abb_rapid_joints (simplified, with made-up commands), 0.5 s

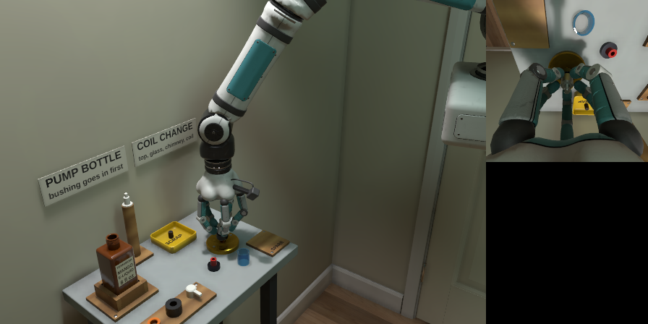R joints -22 65 83 0 33 0, 604 223 55, 0 0 -100, 93 37 0, 26, tips 0 -21 147, 20 -7 147, 12 17 147, -12 17 147, -20 -7 147. Torso joints 845. Camera 169 1004 641, 39 -82 -43, -91 -42 -3
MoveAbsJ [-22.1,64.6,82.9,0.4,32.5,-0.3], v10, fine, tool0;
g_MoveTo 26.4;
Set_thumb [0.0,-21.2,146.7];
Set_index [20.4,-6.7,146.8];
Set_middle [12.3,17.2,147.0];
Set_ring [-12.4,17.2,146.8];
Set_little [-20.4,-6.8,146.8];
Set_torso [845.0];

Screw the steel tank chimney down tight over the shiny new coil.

MoveAbsJ [-22.2,64.4,83.3,0.0,32.0,-17.7], v10, fine, tool0;
g_MoveTo 4.2;
Set_thumb [0.0,-14.5,145.3];
Set_index [13.0,-4.3,145.4];
Set_middle [7.2,9.6,145.0];
Set_ring [-8.4,11.1,145.3];
Set_little [-12.7,-4.4,145.3];
